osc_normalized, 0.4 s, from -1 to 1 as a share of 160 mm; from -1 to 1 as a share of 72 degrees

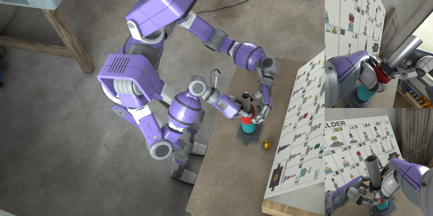R 430 -56 186, 48 44 -76, 69 -73 1, 29, tips 14 17 124, 15 77 125, 7 45 63, -10 43 56. L 436 -49 137, -59 -73 -34, -78 63 -1, 54, tips 16 -13 124, 24 -82 125, 6 -81 126, -10 -43 55. Base. Camera 709 -817 1527, -38 42 -82, 91 35 -23

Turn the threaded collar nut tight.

[-0.002, 0.001, 0.002, 0.000, 0.002, -0.035, 0.70, 0.000, 0.000, 0.000, 0.000, 0.000, 0.000, 0.000, 0.000, 0.000, 0.000, 0.000, 0.000, 0.000, 0.000, 0.000, 0.000, 0.000, 0.000, 0.19, 0.000, 0.000, 0.000, 0.000, 0.000, 0.000, 0.000, 0.000, 0.000, 0.000, 0.000, 0.000, 0.000, 0.000, 0.000]
